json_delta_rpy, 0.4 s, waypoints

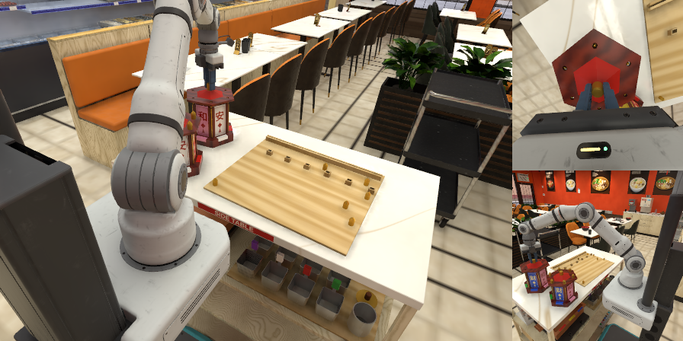R 651 291 1111, 0 0 -100, -34 -94 0, 21. Base. Camera -255 -366 1528, 73 36 -58, 48 -88 6

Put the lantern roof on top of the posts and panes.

{"arm": {"position": {"x": -0.4, "y": 0.6, "z": -15.5}, "rotation": {"roll": 0.0, "pitch": -0.1, "yaw": 0.0}, "grip": 0.10}, "base": {"forward": -0.1, "left": 0.0, "turn_left": 0.0}}
